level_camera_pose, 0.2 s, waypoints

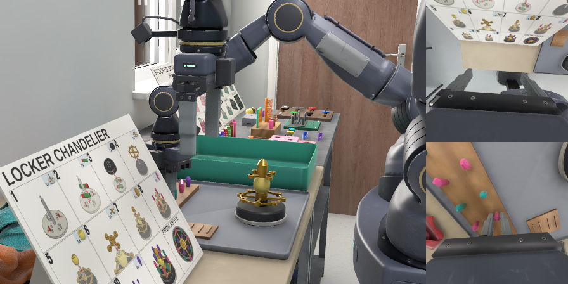R -97 420 1274, 0 100 0, 79 -1 -61, 15. L -13 180 824, 0 100 0, 27 0 96, 110. Base. Camera 461, 0 22 98, 100 -2 0
R476605568500600500579499439015 L497545456500600500527500596110 B500500500

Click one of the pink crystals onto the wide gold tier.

R476605568500600500580500440000
